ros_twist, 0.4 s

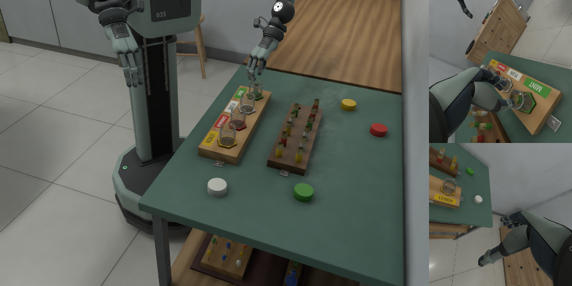R 492 -264 231, 0 0 -100, 100 0 0, 81, tips 13 -10 103, 18 89 104, 3 90 105, -11 90 102. L 444 144 112, 1 -5 -100, -43 90 -5, 31, tips 13 -16 105, 20 -60 106, 5 -60 105, -9 -34 54. Base. Camera 1320 -500 667, -69 39 -61, 48 88 3

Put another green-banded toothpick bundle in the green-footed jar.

right_twist: {linear: {x: 0.000, y: 0.000, z: 0.000}, angular: {x: 0.00, y: 0.00, z: 0.00}}
right_gripper: {position: 0.081}
right_thumb: {thumb_x: 0.000, thumb_y: 0.000, thumb_z: 0.000}
right_index: {index_x: 0.000, index_y: 0.000, index_z: 0.000}
right_middle: {middle_x: 0.000, middle_y: 0.000, middle_z: 0.000}
right_ring: {ring_x: 0.000, ring_y: 0.000, ring_z: 0.000}
left_twist: {linear: {x: 0.158, y: 0.062, z: -0.006}, angular: {x: 0.05, y: 0.07, z: 1.13}}
left_gripper: {position: 0.032}
left_thumb: {thumb_x: 0.000, thumb_y: -0.004, thumb_z: 0.000}
left_index: {index_x: 0.000, index_y: 0.000, index_z: -0.002}
left_middle: {middle_x: 0.000, middle_y: 0.000, middle_z: 0.000}
left_ring: {ring_x: 0.000, ring_y: 0.000, ring_z: 0.000}
cmd_vel: {linear: {x: 0.000, y: 0.000}, angular: {z: 0.000}}
